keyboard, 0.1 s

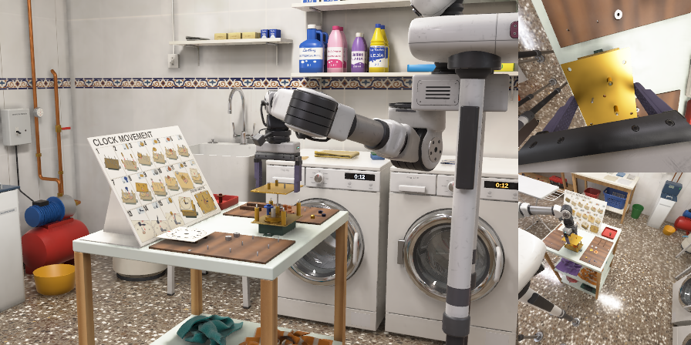R 49 286 1562, -1 100 0, -91 -1 41, 100. Base. Camera 403, 0 16 99, 100 0 0

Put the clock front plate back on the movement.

> f2 x10
